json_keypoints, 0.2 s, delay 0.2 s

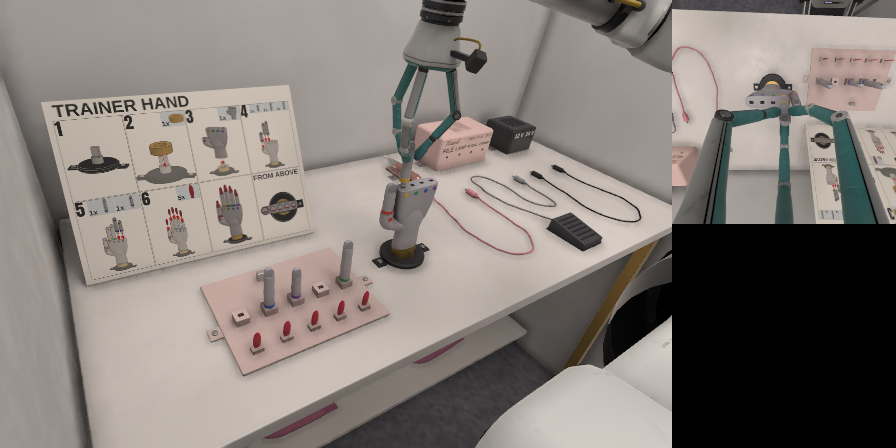R 540 -297 230, 1 2 -100, 50 87 3, 12, tips 0 -11 198, 11 7 199, -10 7 199. Camera 68 182 525, 67 -48 -56, -54 -84 8
{"arm": {"points": [539.1, -299.6, 349.9, 532.5, -310.3, 229.5, 548.3, -282.9, 230.4], "thumb": [0.0, -11.0, 197.8], "index": [11.2, 6.9, 198.8], "middle": [-10.3, 6.8, 198.8]}}

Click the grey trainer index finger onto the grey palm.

{"arm": {"points": [538.8, -299.5, 332.7, 532.1, -310.6, 212.2, 548.7, -281.6, 213.3], "thumb": [0.0, 5.4, 191.9], "index": [-15.7, -6.3, 185.9], "middle": [16.4, -4.9, 186.8]}}
